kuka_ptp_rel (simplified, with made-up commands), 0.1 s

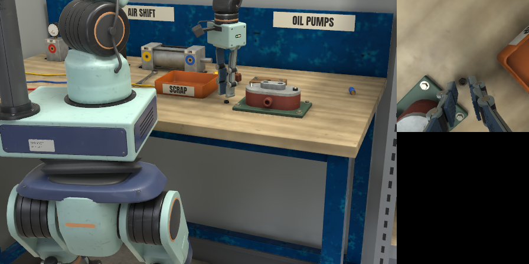R joints 38 30 8 113 -6 38 19, 418 -228 42, 1 1 -100, 71 70 1, 21. Torso joints 357. Camera -1048 -367 487, 92 14 -36, 14 -99 -2

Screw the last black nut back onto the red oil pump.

PTP_REL {A1 -0.12, A2 0.03, A3 -0.04, A4 -0.06, A5 -0.09, A6 0.04, A7 0.04}
